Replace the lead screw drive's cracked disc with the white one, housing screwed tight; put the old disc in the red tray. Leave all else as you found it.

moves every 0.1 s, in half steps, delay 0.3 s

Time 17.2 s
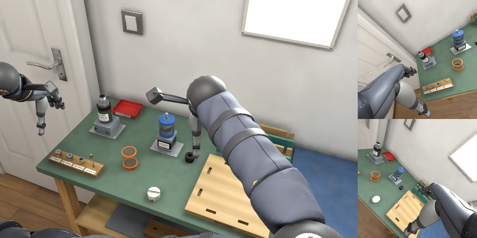C540 R514631392500600500517500599096t515488623i521606624m504606625r487607622l472604602e536586291 L411645425500600500483500401096t515512623i521394624m504394625r487393622l472396602e328617398

hold
B504500495
B516500482
B531499465
R507506507 L507504509 B543498450
B552497441
R506504503 B557497437
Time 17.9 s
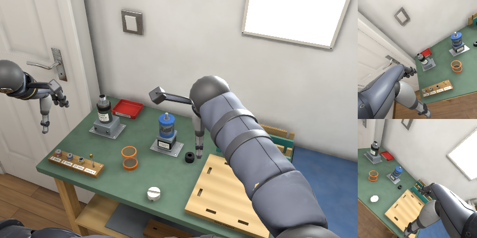C540 R518630390500600501520499598096t515488623i521606624m504606625r487607622l472604602e537586291 L416644428501600501480501402096t515512623i521394624m504394625r487393622l472396602e331617402

L504500498 B557497437
B551497442
L498498496 B542498452
B529499467
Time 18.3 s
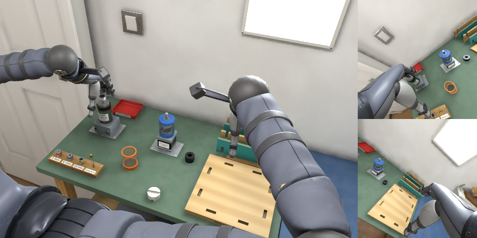C540 R541631391500600500538500593096t515488623i521606624m504606625r487607622l472604602e540587288 L448645446500600500462500407096t515512623i521394624m504394625r487393622l472396602e357617433

R496496496 B514499484
R492494497 L490496495
R490494495
hold
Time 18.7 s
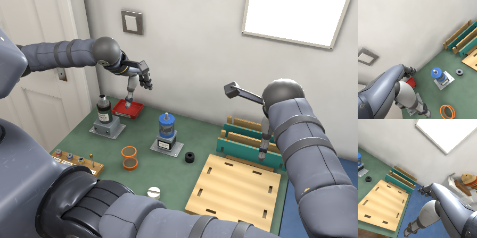C540 R558632388499600500550500587096t515488623i521606624m504606625r487607622l472604602e543587285 L473646455499600499450499413096t515512623i521394624m504394625r487393622l472396602e385617457

hold
hold
hold
hold
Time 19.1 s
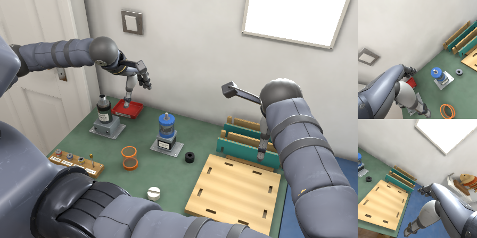C540 R556631387500600500549500587096t515488623i521606624m504606625r487607622l472604602e543586285 L471645454500600500451500413096t515512623i521394624m504394625r487393622l472396602e384617457

hold
hold
B500500500
hold
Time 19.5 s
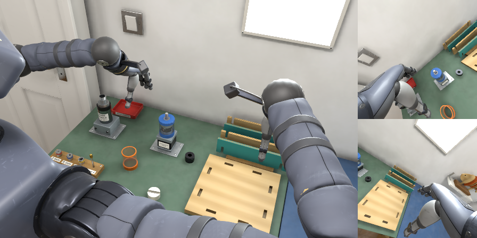C540 R556631387500600500549500587096t515488623i521606624m504606625r487607622l472604602e543587285 L471645454500600500451500413096t515512623i521394624m504394625r487393622l472396602e384617457

Ri501500500r500487501l500497502
Ri502500500m501500500r500460494l502476507
Ri502500500m502500500r502440468l506444494
Rm502500500r503451451l507440465
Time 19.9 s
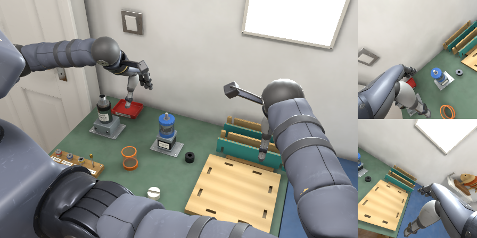C540 R556631388500600500549500587096t515488623i521606624m504606625r487606622l472604602e543587285 L471645454500600500451500413096t515512623i521394624m504394625r487393622l472396602e384617457

Rr503477455l504464454
Rl501493468
Rr500500492l500501486
Rr500500497
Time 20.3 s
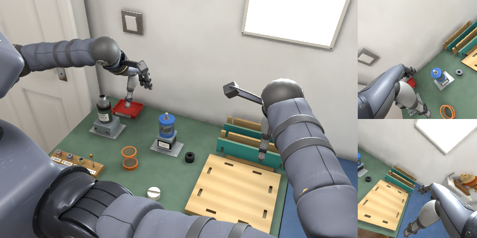C540 R556631387500600500549500587096t515488623i523606624m506606625r490541582l479540583e543587285 L471645454500600500451500413096t515512623i521394624m504394625r487393622l472396602e384617457

Rl501500497
Li501500500r500513502l500503502
Li502500500m501500500r500540494l502524507
Li502500500m502500500r502561468l506556494
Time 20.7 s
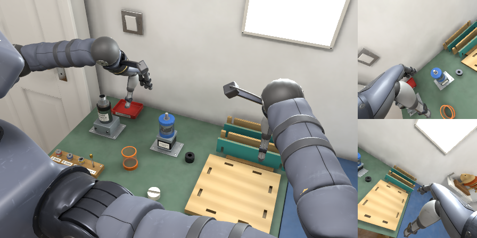C540 R556631387500600500549500587096t515488623i523606624m506606625r490540567l479539561e543587285 L471645454500600500451500413096t515512623i521394624m504394625r487393622l472396602e384617457

Lr503550450l507560465
Lr502523458l504536454
Lr501504479l501508468
Lr500500494l500499486
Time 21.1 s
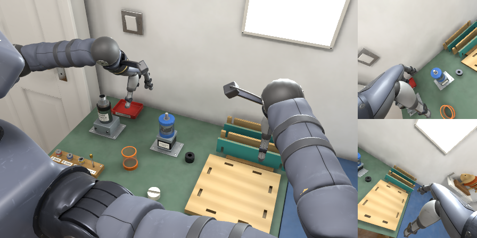C540 R556631387500600500549500587096t515488623i523606624m506606625r490540566l479539560e543587285 L471645454500600500451500413096t515512623i523395624m505394625r488449602l476441604e384617457

Rt500502501i500497501m500498500 Lt500499501i501503501m500502500r500499494
Rt500510501i500487501m500490500 L508502503500510500500t500490501i500513501m500510500
Rt500511501i500486501m500488500 L519504508500524500500t500488501i500514501m500512500
Rt500513501i501489500m500488500 L538510519500544500500t500492501i500510500m500512500
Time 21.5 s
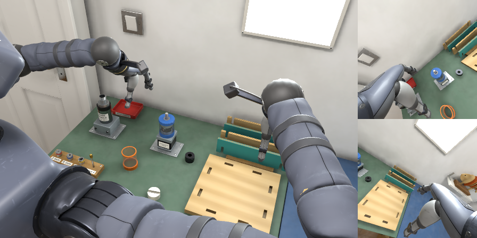C540 R556631387500600500549500587096t515488623i523605624m506606625r490540566l479539560e543587285 L471645454500600500451500413096t515512623i523395624m506394625r490460569l478461561e384617457

R500500500500502500500t500512500i501490500m500488500 L557516529500562500500t500494500m500505500
Rt500512500i500496500m500488500 L567528532500568500500t500497500i501500500m501500500
Rt500504500i500496500m500495500 L569540532500568498500t500486501i500505501m500505500r500500499l500499498
Ri500501500 L556548525500558498500t500497500i500501500m500501500r500501500l500500499
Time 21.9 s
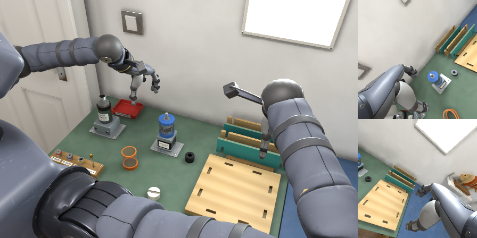C540 R556631387500600500550500587075t515502625i524590626m506592625r490540566l479539560e543587285 L477647457499600500431499428078t515501624i523409626m506407625r490459566l478461560e383618457

Rt500512499i500493500m500495499r500501498l500500499 L540552519500544498500t500488500i499505500m500507500r500500499l501500498
Rt500503500i500497500m500498500r500501500l499500500 L523548510500526498500t500505499i500498499m500499500r500500501l501500501
Rt501515498i499492499m500491498r500500499l500500499 L508544503500512498500m500499500e502520496
Rt500496500i500501499m500501500r500500501l500500501 L502528500l500500501e494510499
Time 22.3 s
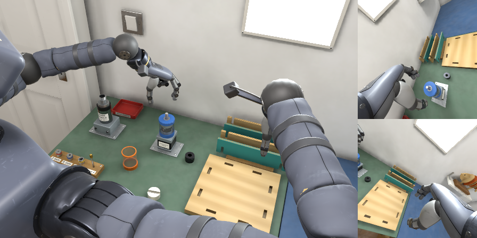C540 R556631387500600500550500587062t515509625i524586626m506585625r490540566l479539560e543586285 L490656463499600500406499466066t515492625i524412626m506410625r490460566l478461559e388623455

Ri500502500 L500512500502502500500
L500500500
L500498500500500500500
hold
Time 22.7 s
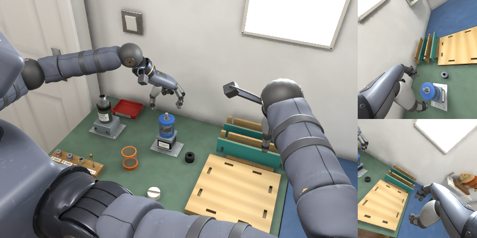C540 R556631387500600500550500587048t516517624i523580625m506580624r490540566l479539560e543586285 L492664464500600500403500475071t515496624i524410625m506410625r490460566l479461560e390627454

hold
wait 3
L500504500500514500500t500499500m500501500
L500510500500532500500
L498518500500554500500
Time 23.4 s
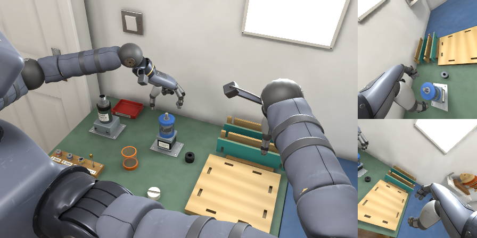C540 R556631387500600500550500587056t515512624i524583625m506582625r490540566l479539560e543586285 L493663464500600500403500475071t515497624i524410625m506410625r490460566l479461560e390627454

L498524500500572500500t500497500i500503500m500503500
L500528500500582500500t500492501i500504501r500500499
L502530500500588500500t500498500i500502500
L502532500500586500500
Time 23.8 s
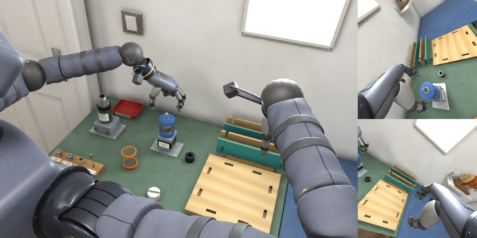C540 R556631387500600500550500587056t515512624i524583625m506582625r490540566l479539560e543586285 L492666464499600500400499505070t515496624i524410625m506411625r490460566l479461560e392630453

L500536498500578498500
L500530500500560498500t500501500
L500520502502542500500
L498510502502522500500
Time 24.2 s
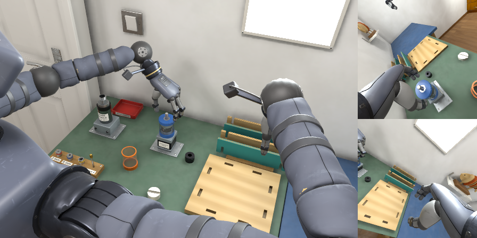C540 R556631388500600500550500587056t515512624i524583625m506582625r490540566l479539560e543586285 L492672464499600500418500558064t515492624i524413625m506413625r490460566l479461560e404631450

hold
hold
hold
hold
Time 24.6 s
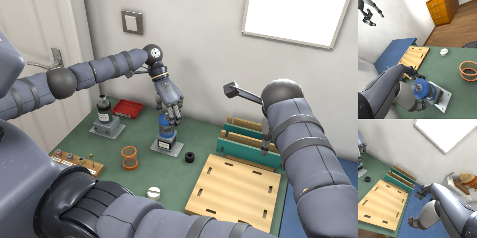C540 R556631387500600500550500587056t515512624i524583625m506582625r490540566l479539560e543586285 L493677464500600500442501582065t515493624i524413625m506413625r490460566l479461560e416628444

hold
Lt500492500i500508500m500508500
Lt500487500i500513500m500512500
L500500500t500488500i500512500m500512500
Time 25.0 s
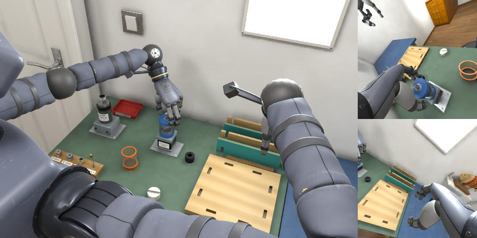C540 R556631387500600500550500587056t515512624i524583625m506582625r490540566l479539560e543586285 L492677464500600500442500581065t515493624i524413625m506413625r490460566l479461560e416628444

L500500500500498500500t500491499i500504500m500504499l500500499
Lt502474494i499511498m500511496r500500497l500500498
Lt504457486i498519496m499518493l501500497
L502500500500498500500t504456485i497521495m499521493r500500497
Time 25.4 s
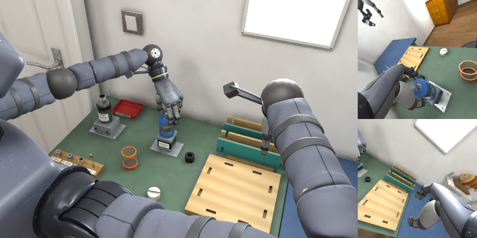C540 R556631387500600500550500587056t515512624i524583625m506582625r490540566l479539560e543586285 L493677464500600500442500581049t515486625i524422626m506422626r490460566l479461560e416628444

L502498500500496500500t504454483i497525494m499524492r500500497l501499497
L502498500500482500500
L502500500500462500500t504457484i497524494r500500497l500499498
L502500502500436500500t505460487i497520496m500521494r500499497l500500498e419522533
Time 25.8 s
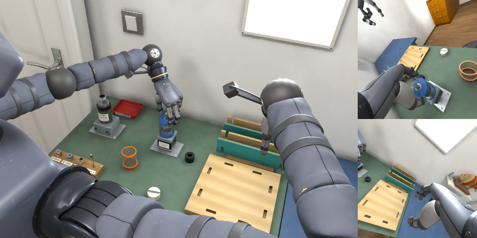C540 R556631387500600500550500587056t515512624i524583625m506582625r490540566l479539560e543586285 L492677464500600500441500580046t515483624i524422625m506422625r490460562l479461557e416628444

L502500504500414500500t507465490i497517496m500518495l500500498
L502500504500406498500t507470492i498514497m500515496r500499498l500499498
L502500502500408498500t506474494i498512498m500513497r500499498l500499498
L500500502500412498500t502477495i498512498m500512497e455508510
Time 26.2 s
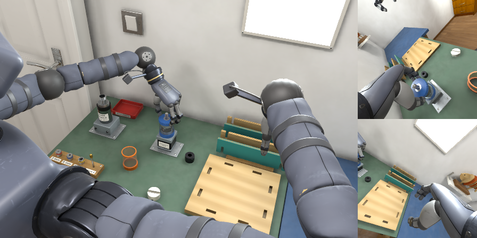C540 R556631387500600500550500587056t515512624i524583625m506582625r490540566l479539560e543586285 L492677464499600500417499555046t512483624i525423625m506422625r490459559l479460553e405632448

L500500500500416500500t501475495i498513498m500513497r500499499l500499499
L500500500500416500500t501472493i498514497m500514496r499499499
L500500502500414500500t502466490i498518496m500517495r499499499
L500500502500406500500t503462488i497519496m499519494
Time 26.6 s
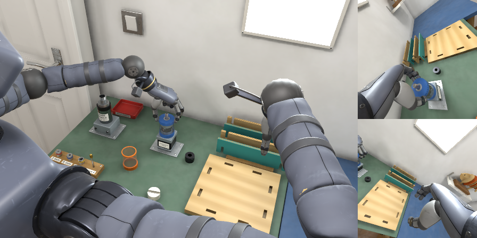C540 R556631387500600500550500587056t515512624i524583625m506582625r490540566l479539560e543586285 L493677464499600500401499484047t516484624i524422625m506422625r490458557l478459551e390635453

L500500502500396500500t503458486i497521495m499521493
L500500502502388500500t503459486
L500500502502384500500t503460487m500520494
L500500502500382500500t502462488i498519496m500519495
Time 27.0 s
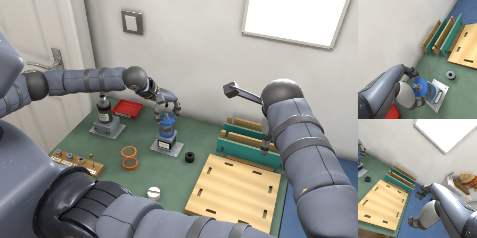C540 R556631387500600500550500587056t515512624i524583625m506582625r490540566l479539560e543586285 L493677464500600499428499431046t516484624i524423625m506422625r490457556l478458551e393635452

L498500502500382500500t502464489i498518496m500517495e604490447
L498500500500388502500t502467491i498516497m500516496e598458451
L498500500500396502500t502470492i498515497m500515496e592438452
L498500500500416502500t501481497i498509499m500509498e574440453
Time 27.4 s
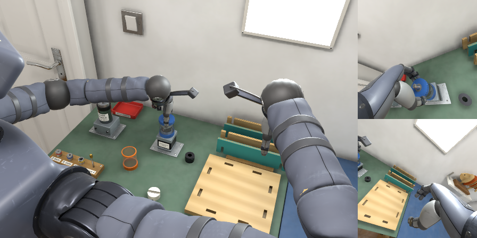C540 R556631387500600500550500587056t515512624i524583625m506582625r490540566l479539560e543586285 L493677464501600499506499400046t516484624i524423625m506423625r490457556l478458551e411638444

L498500500502456500500t500497500i500502500m500502500
Lt500501500i500499500m500499500e510484495
Lt500502500i500498500m500498500
L498500500500504500500t500503500i500497500m500497500
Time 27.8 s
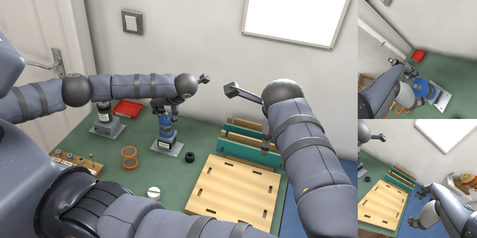C540 R556631387500600500550500587056t515512624i524583625m506582625r490540566l479539560e543586286 L493677464500600500568500427047t515485625i524423625m506422625r490457556l478458551e430627434

L500500500500512500500t500506500i500494500m500494500r500501501l500501501e489490513
L500500502500530500500i499495500m500496500r501503503
L498498502498564500500t500502500i499498500m500499500r500502506l501502505e446482551
L498498502498592500500t500499500l501501503
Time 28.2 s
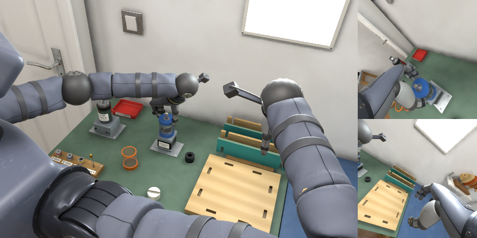C540 R556631387500600500550500587056t515512624i524583625m506582625r490540566l479539560e543586285 L493677464500600500568500427054t515488625i525420625m506419626r490457556l478458551e431625433

L496500500500606500500r500500503l501502504
L498500498500614500500t500498500r500500502l500501504
L500500498498618500500r500500502
R500500500 L500500500498616498500r500500502l500500503
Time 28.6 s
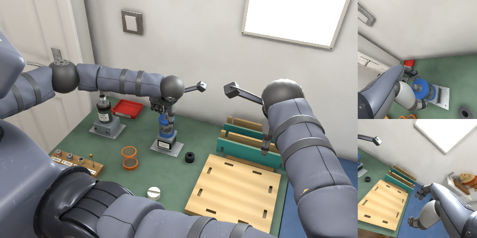C540 R556631387500600500550500587056t515512624i524583625m506582625r490540566l479539560e543586285 L493677464500600500521500402060t515491625i524416625m506417626r490460562l478460555e420622443

L500500500500608498500r500500502e420494527
L500498502500598498500r500500502
L500496502498590498500
L502498502498580498500
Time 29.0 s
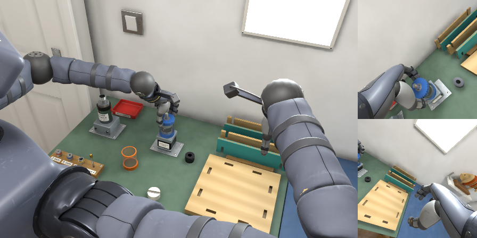C540 R556631387500600500550500587056t515512624i524583625m506582625r490540566l479539560e543586285 L492677464499600500439499421058t516490625i524416625m506417626r490460564l478461559e399621453

L502500502500574498500
L502500502500574500500
L500498502500574500500
L500500500500576498500
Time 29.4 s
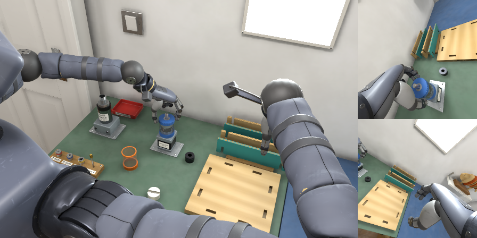C540 R556631387500600500550500587056t515512624i524583625m506582625r490540566l479539560e543586285 L492677464499600500403499475058t516490625i524416625m506417626r490460566l478461560e390621456

L500500500500578500500
L500500500500582500500
L502500500500586500500
L502500498500574500500t499495500i500505500m500505500
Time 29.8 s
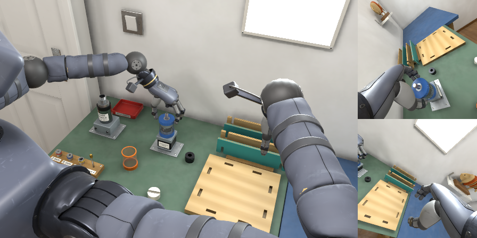C540 R556631388500600500550500587056t515512624i524583625m506582625r490540566l479539560e543586285 L492677464500600500407500537058t516490625i524416625m506417626r490460566l478461560e396626453

L500498498500552500500
L498500502502528500500t500496500i500505500m500505500
Lt499500500i500501500m500501500
L498500502500492500500t501483498i499508499m500508498r500500499l501499498
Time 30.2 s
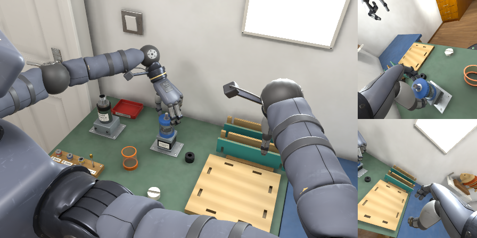C540 R556631387500600500550500587056t515512624i524583625m506582625r490540566l479539560e543586286 L493677464500600499439500579053t515488625i524420625m506420626r490460566l478461560e414625446

L500500500500474500500t502465491i498516497m500516495r500500497
L500500502500450500500t505454484i498522495m499522492l501500497
L498500500500424500500t504458486i498520495m499520493r500500497l501500497e405510540
L498500500500410500500t504461487i498522495m499521493r500500497
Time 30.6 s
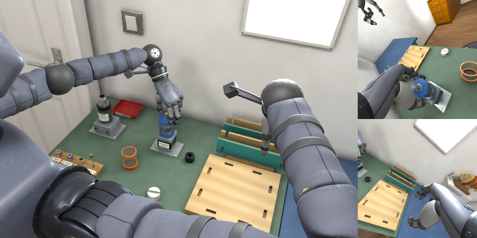C540 R556631387500600500550500587056t515512624i524583625m506582625r490540566l479539560e543586285 L493677464500600500438500578049t515486625i524422625m506422625r490460565l479461559e415625445

L500498498500414500500t502467491i498518497m500517495r500500497l500500498
L500498500500422500500t502475495i498514498m501514497r500500497l500500498
L500500500500424500500t501483497i499510499m501510498l500500498
L500500500500424500500t501489498i499507499m500507499r500499497l500499498
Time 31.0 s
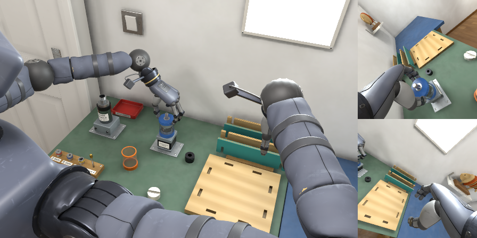C540 R556631388500600500550500587056t515512624i524583625m506582625r490540566l479539560e543586285 L493677464500600500406500533046t515484624i524422625m505423625r490460561l479461555e397627453

L500500500500424500500t501491499i499505499m500505499l500499498
L500500500500422500500m500506499
L500500500500414500500t502485498i499508499m500508498r500498499l500499499
L500500500500404500500t502476496i499512499m500512497
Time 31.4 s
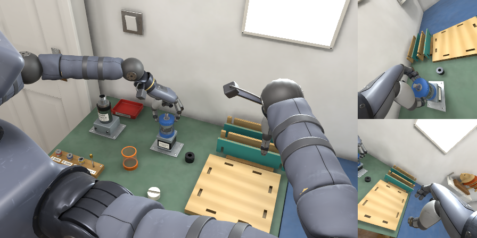C540 R556631387500600500550500587056t515512624i524583625m506582625r490540566l479539560e543586285 L493677464500600500403500477048t515486624i524422625m506423625r490460558l479460553e389622455

L500500500500394500500t503469493i498516498m500516496
L500500500500386500500i498516497
L500500500500382502500t503471493i498515497m500514496r499499499e601510457
L502500500500380502500t503473495i499513498m500512497
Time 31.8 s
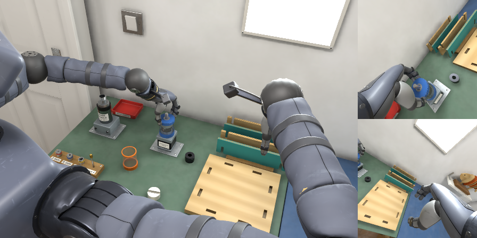C540 R556631388500600500550500587056t515512624i524583625m506582625r490540566l479539560e543586285 L493677464500600500438500422047t515486624i524423625m506423625r490458557l478459552e395622454

L500500500500384502500t503476495i499511498m500511497l500499499e603502439
L500500500498392500500t503479497i499509499m500509498e599492435
L500500500498404500500t503483498i499507499m500507499e587484434
L500500498500440502500t504484498i499506499
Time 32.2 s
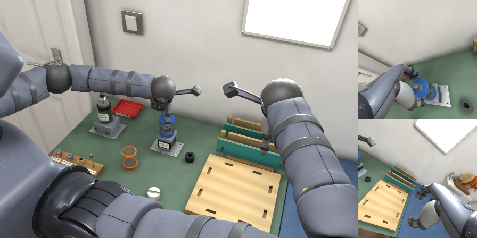C540 R556631387500600500550500587056t515512624i524583625m506582625r490540566l479539560e543586286 L493677464500600500520500402047t514486624i524424625m506424625r490457556l478459551e414624446

L500500498500478502500t504485498m500506498
L500500500498496500500t504486498m500507498
Lt503483498i499509499m500509498
Lt502485498i499507499m500507498
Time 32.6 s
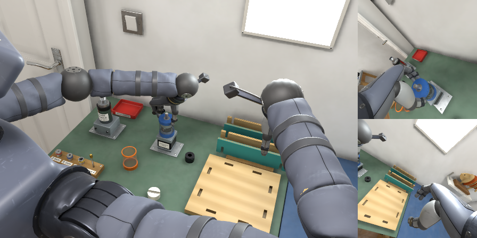C540 R556631387500600500550500587056t515512624i524583625m506582625r490540566l479539560e543586286 L493677464500600501569501428048t515486624i524423625m506423626r490457556l478458551e431622434

Lt501495500i500502500m500502500
L500500500498502500500t500501500i500499500m500499500
L500500500500508500500t500502500i500498500m500498500
L500500500500520500500t500503500i500497500m500496500
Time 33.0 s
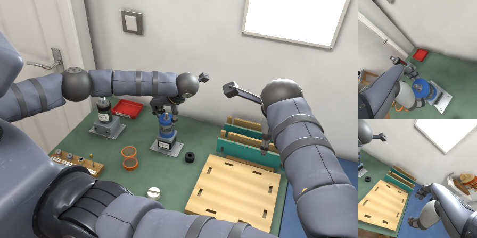C540 R556631387500600500550500587056t515512624i524583625m506582625r490540566l479539560e543586285 L493677464500600500570500428049t515487624i524423625m506423626r490457556l478458551e431622433

L500500500498554500500t500504500i500496500m500496500e454492542
L500500500498586500500t500502500i500496500m500495500r500502504l501502503
L498500500500604500500r500501504l501503505
L498500500500612500500t500499500m500499500r500502507l500501503e401480561
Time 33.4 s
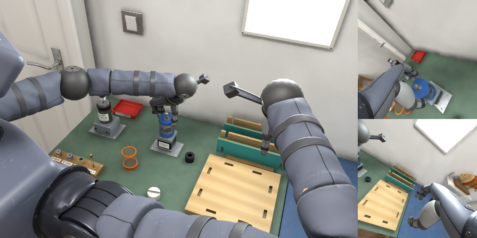C540 R556631387500600500550500587056t515512624i524583625m506582625r490540566l479539560e543586285 L493677464500600500560500420054t515489625i524420626m506419626r490457556l478458551e429622435

L498500498498616500500r500500504l501501505
L500500498498618500500r500500503
L500500500498610498500r500500502l501501504e416496529
L500500500498600498500r500500502e433486520
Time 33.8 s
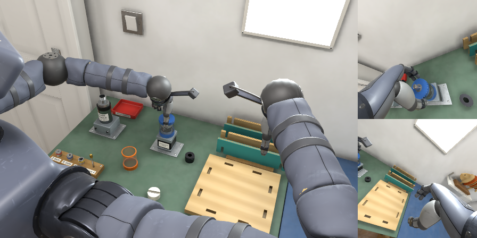C540 R556631388500600500550500587056t515512624i524583625m506582625r490540566l479539560e543587285 L493677464499600500474500404059t515490625i524417626m506416626r490459562l478460556e406618451

L500500500500592498500
L500500502500582498500r500501501e473494508
L502498504498574498500r500501501
L502498504498572498500
